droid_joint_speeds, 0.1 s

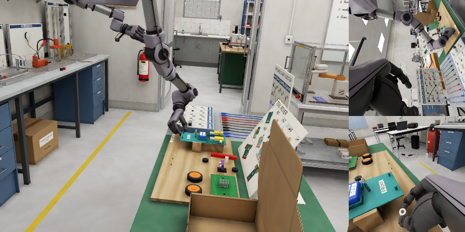R joints 8 -2 44 146 89 25, 238 -294 40, 12 -63 -76, -99 -6 -11, 2, tips 14 34 124, 21 57 125, 5 43 67, -11 40 58, -27 38 54. L joints -24 75 109 158 -45 -159, 398 311 430, 75 -44 -50, 33 90 -30, 23, tips 15 -20 124, 23 -73 126, 5 -43 74, -11 -40 66, -27 -37 59. Torso joints 789. Base. Camera -695 -1337 597, 61 73 -31, 78 -62 6

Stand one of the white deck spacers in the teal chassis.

[-0.54, -0.09, 1.25, -0.16, 0.57, -0.44, 1.00, 0.000, 0.000, 0.000, 0.000, 0.000, 0.000, 0.000, 0.000, -0.015, 0.000, 0.000, 0.000, -0.001, 0.003, -0.009, -0.01, 0.01, 0.00, 0.02, 0.00, -0.02, 0.77, 0.000, 0.000, 0.000, 0.000, 0.000, 0.000, 0.000, 0.000, 0.000, 0.000, 0.000, 0.000, 0.000, 0.000, 0.000, 0.000, 0.000, 0.000, 0.00]
